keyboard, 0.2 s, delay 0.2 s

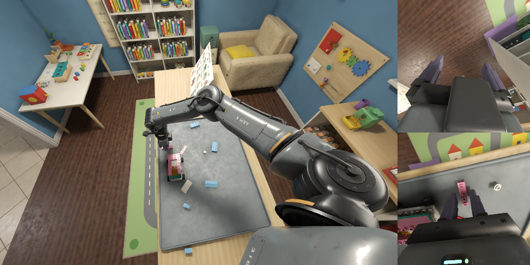R -192 787 404, 0 100 0, -15 0 99, 31. L -389 729 -542, 0 100 0, 58 0 82, 94. Base. Head -55 58. Camera 827, 0 85 53, 100 0 0

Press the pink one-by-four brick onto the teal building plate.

R> f1 x31
